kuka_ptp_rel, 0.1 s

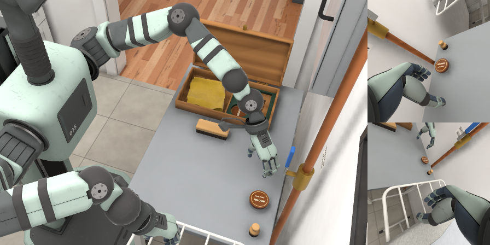R joints 149 49 46 113 57 -22 -54, 459 -233 174, -18 -10 -98, 86 47 -21, 30, tips 13 18 105, 17 61 106, 3 61 105, -11 61 102. L joints 118 19 45 74 25 -20 -59, 636 98 83, -1 2 -100, -77 63 2, 63, tips 12 -1 105, 18 -77 105, 3 -77 105, -10 -78 102. Torso joints 590. Base. Camera 632 -554 1049, -20 59 -78, 94 34 1

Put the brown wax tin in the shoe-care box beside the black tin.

R: GRIP(30.8)
L: PTP_REL {A1 -2.28, A2 -3.97, A3 -0.21, A4 -6.02, A5 -1.47, A6 -3.88, A7 -1.43}
L: GRIP(63.5)
